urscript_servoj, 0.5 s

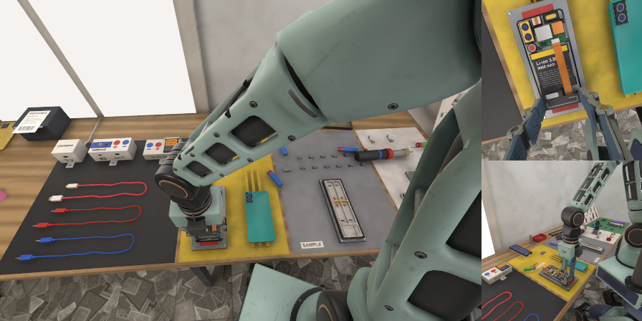R joints -18 15 57 136 -22 38 68, 139 303 48, 1 0 -100, 40 -92 0, 59. Torso joints 219. Base. Camera -10 160 595, 57 20 -79, 33 -94 0
servoj([-0.3207, 0.2619, 0.9912, 2.3665, -0.3811, 0.6603, 1.1934])
rq_move(147)
set_torso([0.219])
set_base([0.000, 0.000, 0.0000])

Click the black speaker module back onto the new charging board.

servoj([-0.3841, 0.3144, 0.9297, 2.3739, -0.4577, 0.6237, 1.2623])
rq_move(169)
set_base([0.000, 0.000, -0.0002])
